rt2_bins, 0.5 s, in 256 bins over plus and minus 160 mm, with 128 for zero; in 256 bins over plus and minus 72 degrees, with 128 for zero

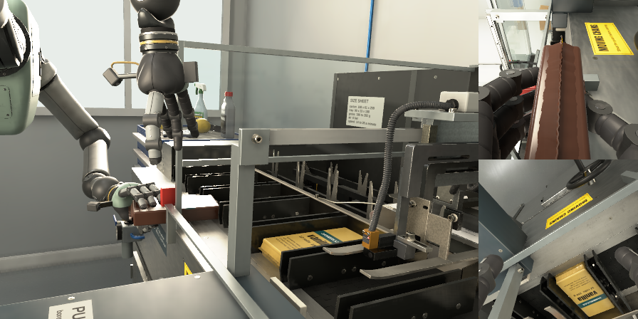R 348 -428 199, 8 -4 -100, 50 87 1, 105, tips 0 -62 145, 23 103 129, 0 61 146, -23 103 129. L 362 -224 21, 32 -95 2, 7 1 -100, 28, tips 0 24 145, 23 -22 146, 0 -21 147, -23 -21 147. Camera 210 -1025 292, 40 90 -18, 91 -40 4

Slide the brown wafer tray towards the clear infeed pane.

0 128 128 128 128 128 128 42 128 128 128 128 128 128 128 128 128 128 128 128 143 126 125 128 128 128 199 128 135 130 128 123 129 128 124 129 128 125 129
